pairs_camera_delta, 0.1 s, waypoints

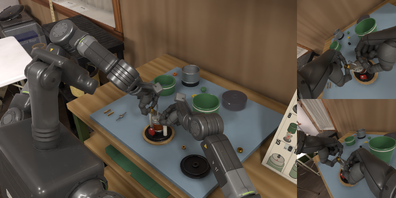R 40 65 997, -73 32 60, 35 -58 74, 0, tips 19 40 105, 19 53 105, 7 44 65, -10 42 59, -22 40 53. L 6 40 1030, 6 81 59, -50 53 -68, 5, tips 19 -33 105, 18 -63 107, 7 -44 70, -10 -41 63, -21 -40 56. Base. Camera 745, -6 -81 -59

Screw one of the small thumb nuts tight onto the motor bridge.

R: position x=+1 y=+6 z=+4 rotation rx=-0.4 ry=-0.3 rz=+0.2 grip=+1 thumb thumb_x=-2 thumb_y=-1 thumb_z=+1 index index_x=-1 index_y=+1 index_z=+2 middle middle_x=+0 middle_y=+0 middle_z=+0 ring ring_x=+0 ring_y=+0 ring_z=+1 little little_x=+1 little_y=+0 little_z=+1 | L: position x=+1 y=+0 z=+0 rotation rx=+0.2 ry=+0.8 rz=+0.4 grip=-5 thumb thumb_x=-1 thumb_y=-8 thumb_z=-2 index index_x=+1 index_y=+9 index_z=-2 middle middle_x=+0 middle_y=+0 middle_z=+0 ring ring_x=+0 ring_y=+0 ring_z=+0 little little_x=+0 little_y=+0 little_z=-1 | base forward=+0 left=+0 turn_left=+0.0
